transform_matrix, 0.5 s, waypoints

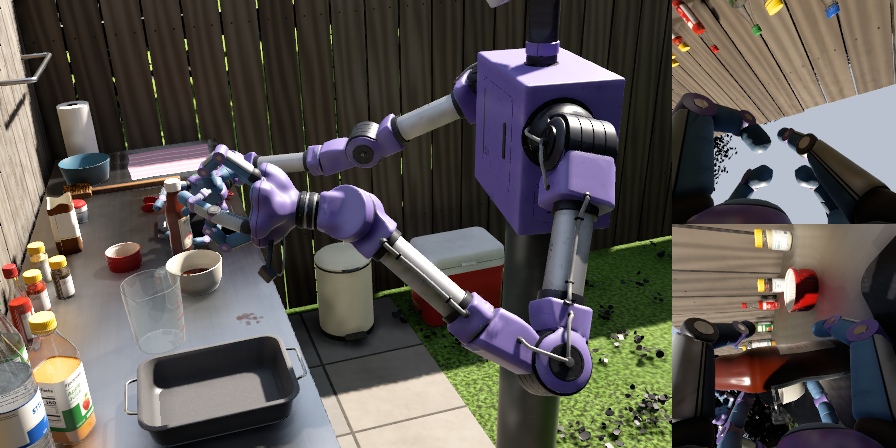R 857 -311 88, 55 80 -24, -68 26 -69, 114, tips 0 -67 179, 66 0 179, 0 67 179, -67 0 179. L 708 325 401, 98 -16 14, 19 95 -25, 15, tips 0 0 179, 34 0 132, 0 -34 132, -34 0 132. Camera 519 1385 810, -4 -91 -41, -100 7 -6
right matrix: 0.491 -0.679 0.546 0.857 -0.537 0.258 0.803 -0.311 -0.686 -0.687 -0.239 0.088; gripper: 0.114; thumb: 0.000 -0.067 0.179; index: 0.066 0.000 0.179; middle: 0.000 0.067 0.179; ring: -0.067 0.000 0.179
left matrix: 0.092 0.188 0.978 0.708 -0.269 0.950 -0.158 0.325 -0.959 -0.248 0.138 0.401; gripper: 0.015; thumb: 0.000 0.000 0.179; index: 0.034 0.000 0.132; middle: 0.000 -0.034 0.132; ring: -0.034 0.000 0.132

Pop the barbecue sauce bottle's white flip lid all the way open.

right matrix: 0.494 -0.682 0.539 0.855 -0.534 0.251 0.807 -0.313 -0.686 -0.687 -0.240 0.088; ring: -0.066 0.000 0.179
left matrix: 0.092 0.188 0.978 0.708 -0.268 0.950 -0.158 0.325 -0.959 -0.248 0.138 0.401; thumb: 0.000 -0.001 0.178; middle: 0.000 -0.034 0.133
